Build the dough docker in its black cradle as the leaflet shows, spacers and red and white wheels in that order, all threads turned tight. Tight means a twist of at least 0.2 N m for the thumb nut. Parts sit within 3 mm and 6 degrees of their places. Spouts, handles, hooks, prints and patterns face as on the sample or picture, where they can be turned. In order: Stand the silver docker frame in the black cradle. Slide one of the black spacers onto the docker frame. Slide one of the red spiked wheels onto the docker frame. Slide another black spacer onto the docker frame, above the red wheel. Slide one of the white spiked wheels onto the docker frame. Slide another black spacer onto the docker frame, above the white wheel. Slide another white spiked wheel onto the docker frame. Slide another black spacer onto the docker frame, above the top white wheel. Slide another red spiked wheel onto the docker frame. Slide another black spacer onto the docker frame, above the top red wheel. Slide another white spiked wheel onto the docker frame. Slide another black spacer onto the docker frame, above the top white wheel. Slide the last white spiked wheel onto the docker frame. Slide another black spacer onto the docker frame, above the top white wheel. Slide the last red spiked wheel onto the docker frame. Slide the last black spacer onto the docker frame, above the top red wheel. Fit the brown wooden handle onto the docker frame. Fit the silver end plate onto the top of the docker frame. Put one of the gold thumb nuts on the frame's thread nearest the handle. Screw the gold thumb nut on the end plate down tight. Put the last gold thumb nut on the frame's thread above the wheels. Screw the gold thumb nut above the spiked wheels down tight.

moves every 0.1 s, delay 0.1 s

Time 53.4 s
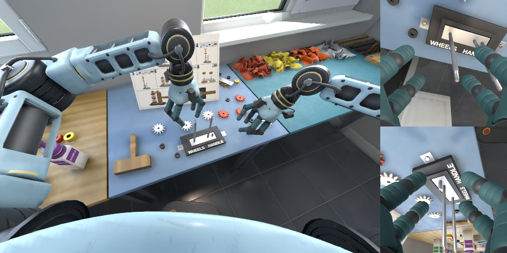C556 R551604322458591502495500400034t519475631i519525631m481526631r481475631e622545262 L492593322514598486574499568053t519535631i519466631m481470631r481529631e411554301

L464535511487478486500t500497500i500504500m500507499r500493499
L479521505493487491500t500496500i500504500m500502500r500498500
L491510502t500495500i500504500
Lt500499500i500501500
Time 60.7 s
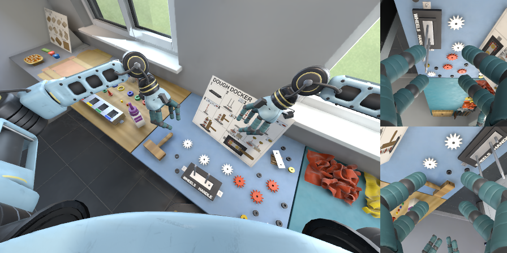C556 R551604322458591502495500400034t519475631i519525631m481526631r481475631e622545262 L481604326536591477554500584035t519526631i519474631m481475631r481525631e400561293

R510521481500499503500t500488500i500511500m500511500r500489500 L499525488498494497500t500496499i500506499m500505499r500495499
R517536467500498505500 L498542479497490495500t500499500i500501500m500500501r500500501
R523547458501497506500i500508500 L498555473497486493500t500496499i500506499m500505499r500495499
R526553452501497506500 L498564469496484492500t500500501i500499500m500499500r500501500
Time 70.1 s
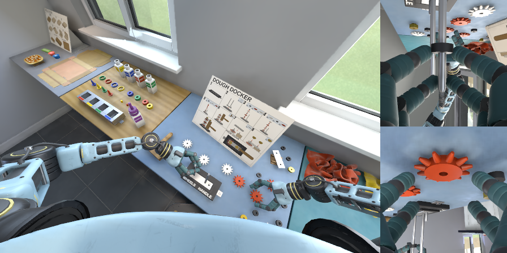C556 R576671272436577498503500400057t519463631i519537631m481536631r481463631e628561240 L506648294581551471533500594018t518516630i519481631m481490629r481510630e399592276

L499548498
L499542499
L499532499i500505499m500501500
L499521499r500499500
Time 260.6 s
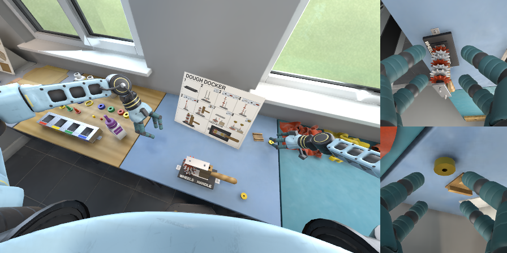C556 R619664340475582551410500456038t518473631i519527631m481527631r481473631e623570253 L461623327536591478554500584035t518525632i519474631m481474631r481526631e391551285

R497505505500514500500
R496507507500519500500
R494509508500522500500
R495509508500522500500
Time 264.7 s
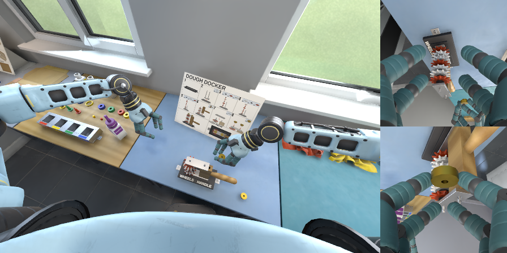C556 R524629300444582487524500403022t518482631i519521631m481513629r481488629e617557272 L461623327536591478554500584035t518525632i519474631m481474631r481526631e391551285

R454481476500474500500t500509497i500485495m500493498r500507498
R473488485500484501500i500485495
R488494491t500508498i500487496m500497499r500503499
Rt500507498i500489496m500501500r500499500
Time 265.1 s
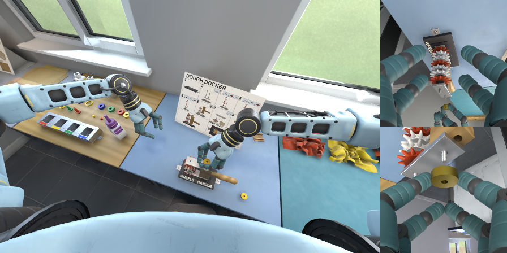C556 R513624293449582474546500411021t518482631i519520631m481508628r481494628e610556282 L461623327536591478554500584035t518525632i519474631m481474631r481526631e391551285

Rt500504499i500493498m500506502r500494502
R500500499t500503499i500494498
hold
R500504500t500504499i500492498
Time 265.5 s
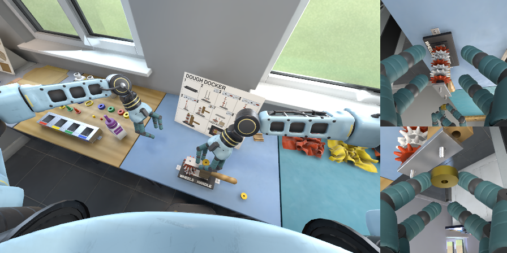C556 R512624293449582473546500411022t518482631i519521631m481513629r481489629e609556282 L461623327536591478554500584035t518525632i519474631m481474631r481526631e391551285

R500507501
R500509500
R501508500
R501508499
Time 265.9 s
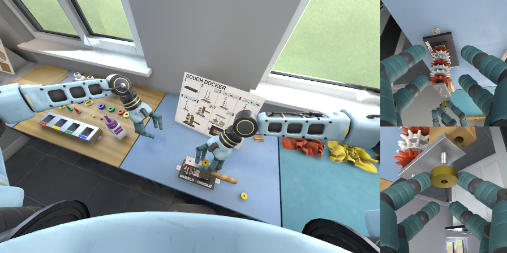C556 R512627293449582473546500411022t518482631i519520631m481514630r481488629e608558282 L461623327536591478554500584035t518525632i519474631m481474631r481526631e391551285

R500507499
R500507499
R500507499
hold
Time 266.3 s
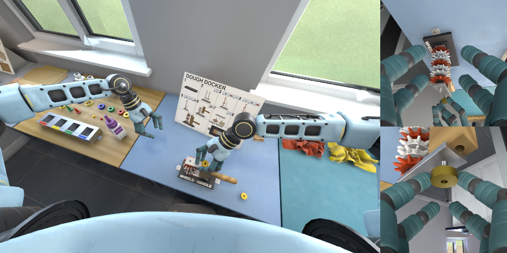C556 R512630293449582473546500411022t518482631i519520631m481514630r481488629e608559283 L461623327536591478554500584035t518525632i519474631m481474631r481526631e391551285

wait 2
Rt500503499i500494499m500499500r500501500
Rt500501500i500498500m500499500r500501500
Rt500499500i500501500m500501500r500499500
Rt500497500i500503500m500504500r500496500
Rt500495499i500505499m500506500r500494500
Rt500493500i500507500m500510501r500489501
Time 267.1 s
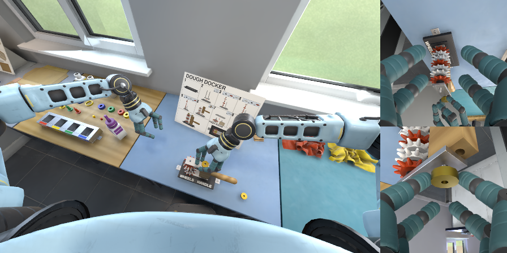C556 R512630293449582473546500411027t518480631i519523631m481515630r481486629e608559283 L461623327536591478554500584035t518525632i519474631m481474631r481526631e391551285

Rt500495500i500503500m500509501r500490501
Rr500492501
Ri500499500
hold
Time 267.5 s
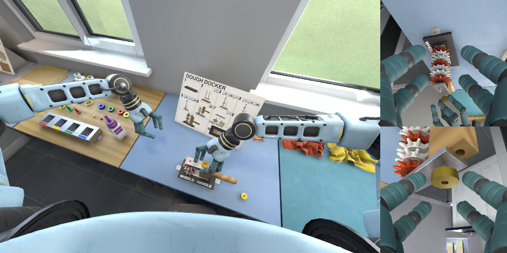C556 R512630293449582473546500411036t518474631i519527631m481524631r481476631e608559283 L461623327536591478554500584035t518525632i519474631m481474631r481526631e391551285

hold
Rm500501501
hold
R502500498
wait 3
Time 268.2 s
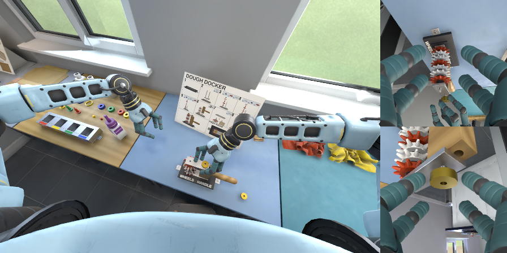C556 R513630293449582473546500411036t518474631i519526631m481526631r481475631e608559282 L461623327536591478554500584035t518525632i519474631m481474631r481526631e391551285

hold
R500496499 L512500492500494500500
R501492499500501499500t500498500i500502500m500502500r500497501 L525501485500487501500
R506492499496505498500 L542501475500477502500e504493504
R513496499492511496500r500498500e506495494 L555501468501469502500
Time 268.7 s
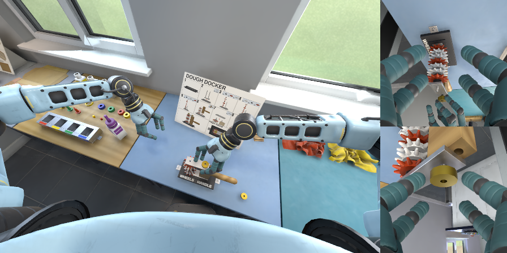C556 R513629293449582474545499411038t518473631i519527631m481526631r481474631e609558282 L466623324537591481546500589035t518525632i519474631m481474631r481526631e392551285

R524507499485520494500e511498488 L564501464501464502500
R533517499479527494500e515502482 L567502462501463501500
R540526500473532496500 L567502461500462501500
R545530501471534500500 L567502461500463501500
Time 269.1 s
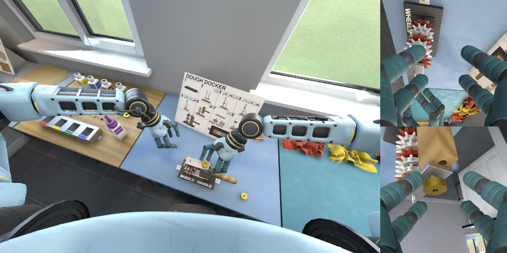C556 R521632293447580471521479405040t518472631i519528631m481528631r481473631e614559276 L487625313538593498505500600035t518525632i519474631m481474631r481526631e401546294

R547532500470535504500 L566502461499462501500
R548531499472535508500 L564502462500463500500
R542527498477530510500 L555501467500468500500
R532520498484524509500 L542500474500475499500
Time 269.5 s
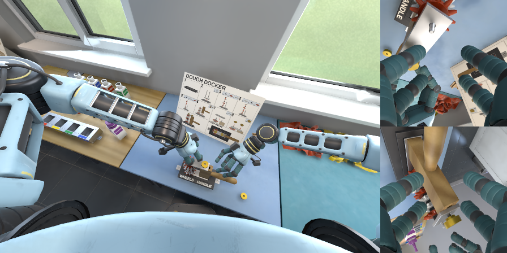C556 R537643294431565470485446417040t518472631i519528631m481528631r481473631e621565263 L509626301532594514461500592035t518525632i519474631m481474631r481526631e424549305

R518512498491514506500 L524499484500485499500
R507505499
hold
hold
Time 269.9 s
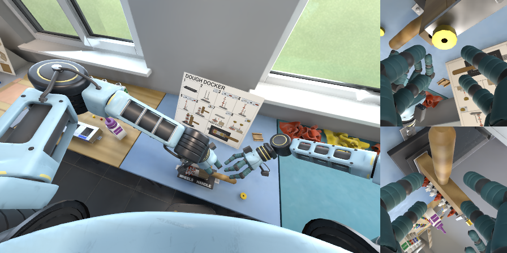C556 R543647294421557475476436427040t518472631i519528631m481528631r481473631e621567260 L518626296530593520446500584035t518525632i519474631m481474631r481526631e432551308

L499500499
hold
hold
hold
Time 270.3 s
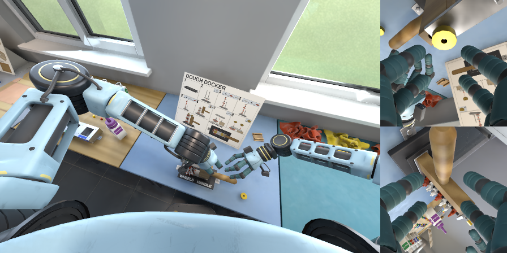C556 R543647294422557475476436427040t518472631i519528631m481528631r481473631e622567259 L518626296530593520446500584035t518525632i519474631m481474631r481526631e432551308

R497499499
hold
hold
hold
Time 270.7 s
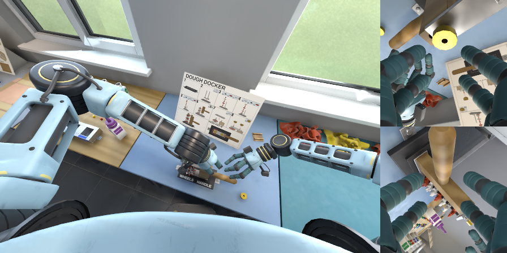C556 R543647294422557475476436427040t518472631i519528631m481528631r481473631e622567260 L518626296530593520446500584035t518525632i519474631m481474631r481526631e432551308

hold
R497503497 L499503499
R494506495 L499506499
R490510493 L498510500
R488512492 L498513500
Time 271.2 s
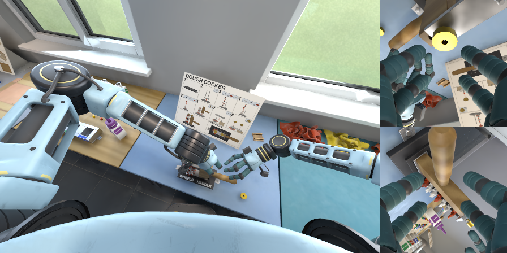C556 R542648293422557475476436427040t518472631i519528631m481528631r481473631e621568260 L518627296530593520446500584035t518525632i519474631m481474631r481526631e432552308

R488512492 L499512499
R490510492 L499508499t500494500i500506500m500506500r500494500
R493507494 L499504499
R495505496t500505500i500495500m500494500r500505500 L499502499t500494500i500506500m500506500r500494500e502499500
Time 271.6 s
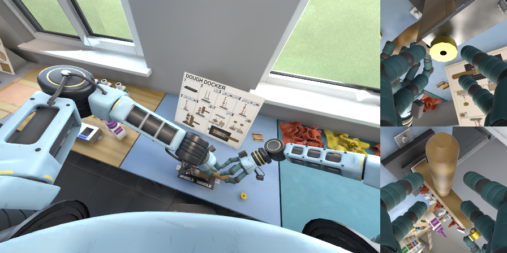C556 R538652290422557475477436427040t518472631i519528631m481528631r481473631e620571261 L518631297530593520446500584030t518522632i519476631m481477631r481523631e433555308

Lt500496500i500505500m500505500r500495500e502498500
Rt500505500i500495500m500494500 Lt500496498i500505498m500505498r500495498
R499499499t500505500i500495500m500494500r500504500 Lt500493497i500510497m500509497r500491497
Rt500505500i500495500m500494500r500504500 Lt500490496i500513495m500511495r500489495
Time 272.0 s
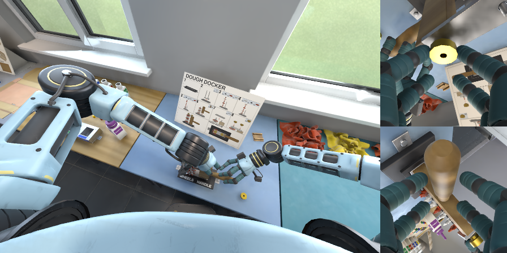C556 R538653290422557475477436427030t518477631i519523631m481522631r481477631e620571262 L518631297530593520446500584023t518519631i519480631m481483631r481517631e433554308

Rt500505500i500495500m500494500r500504500 Lt500491497
Rt500505500i500495500m500494500r500504500 Lt500491497i500514495m500506498r500494498
Rt501500500i500499500m500494500r500504500
Rm500494500r500504501
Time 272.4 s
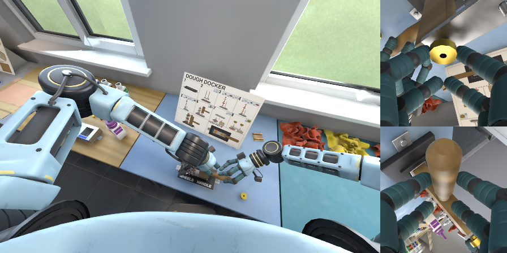C556 R538653290422557475476436427022t518482632i519520632m481515631r481482631e620571262 L518631297530593520446500584021t518518631i519481631m481493627r481507627e433554308

Rm500494499r500504500
Rm500494499r500505500
Rm500494500r500505500
Rr500505500
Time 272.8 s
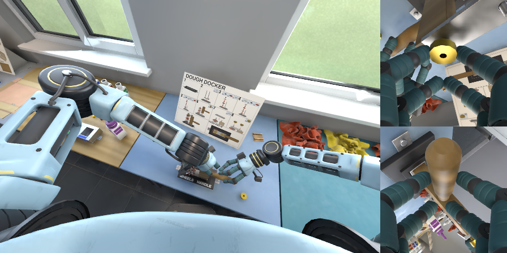C556 R538653290422557475476436427023t519480631i519520632m481508631r481487631e620571262 L518631297530593520446500584021t518518631i519481631m481493627r481507627e433554308

Rr500505500
Rr500505500
Rr500505500
Rt500502499i500496499m500497499r500502499
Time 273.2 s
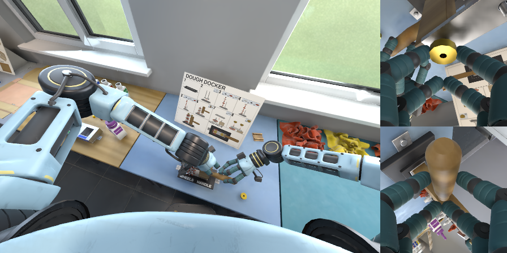C556 R538653290422557475476436427023t519480631i519520632m481506632r481492632e620571262 L518631297530593520446500584021t518518631i519481631m481493627r481507627e433554308

Rt500505498i500491497m500492496r500506496
Rt500508497i500487495m500487493r500511494
Rt500509497i500486495m500486493r500513494
L499499498500504500500
L500499496499523500500
Re500499501 L500499494499545500500e490485499
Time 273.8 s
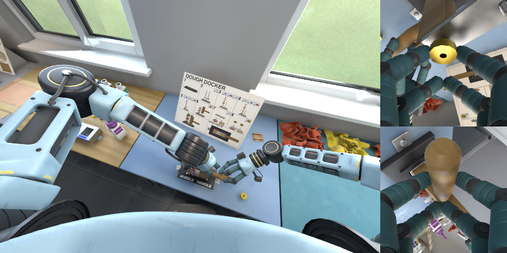C556 R538653290422557475476436427020t519482631i519518631m481504631r481492631e620571262 L518631296531594517453500588021t518518631i519481631m481493627r481507627e432554308

L500499493500561500500e492483498
L499499493500567499500e495487499
L498499493500568499500
L496499493500569499500
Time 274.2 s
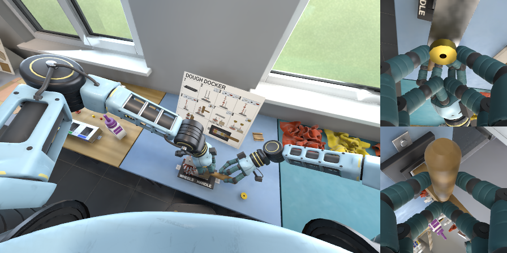C556 R537653290422557475476436427020t519482630i519518631m481504631r481492631e620571262 L518631293534594490527501596021t518518631i519481631m481493627r481507627e430549307

L495499493500569499500
L494499494500570499500
L493499495499570499500
L492499496499570499500
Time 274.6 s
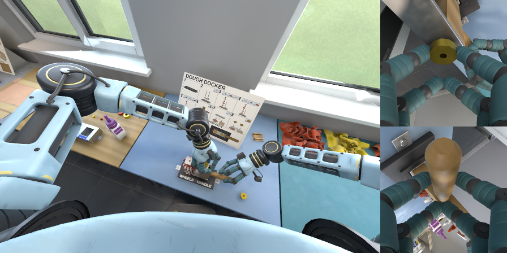C556 R537653290422557475476436427020t519482630i519518631m481504631r481492631e620571262 L516632291515593468590500544021t518518631i519481631m481493627r481507627e436554308

L492499498500569499500
L492499499500569499500
L492499501500569500500
L492499502500569500500
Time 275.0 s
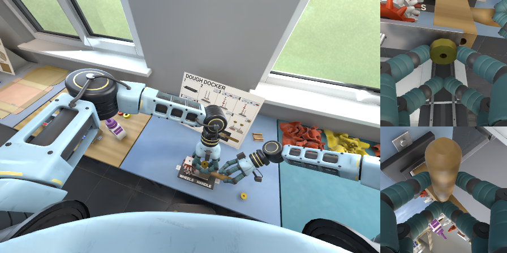C556 R537653290422557475476436427020t519482630i519518631m481504631r481492631e620571262 L513632291487593466593500463021t518518631i519481631m481493627r481507627e448557308

L493499503501569500500
L494499504500569499500
L496499505500569499500e524488495
L497499506500568500500
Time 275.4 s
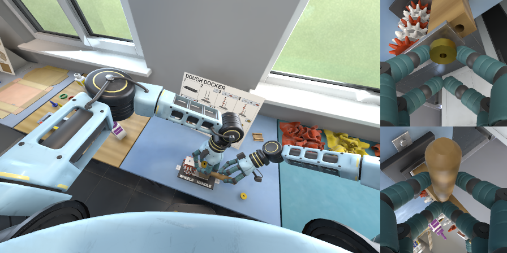C556 R537653290422557475476436427020t519482630i519518631m481504631r481492631e619571262 L511632293467593487535499406021t518518631i519481631m481493627r481507627e457554306

L499499506501568500500
L501499506500569500500
L502499505500569500500
L503499505500569500500t500493499i500511497m500501500
